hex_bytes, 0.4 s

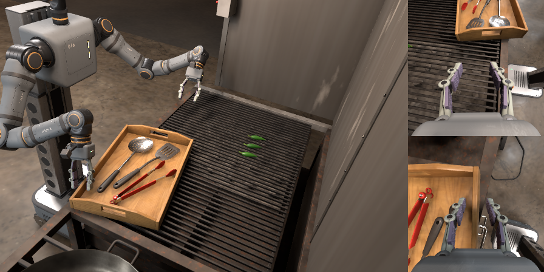R -334 827 774, 5 90 -44, -97 15 20, 46. L 8 734 1285, -18 65 -74, -97 0 24, 60. Camera 869, 7 59 80, 99 -11 0

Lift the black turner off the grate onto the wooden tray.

8007FC8077FA7FC7FDF618008008008008008006E0
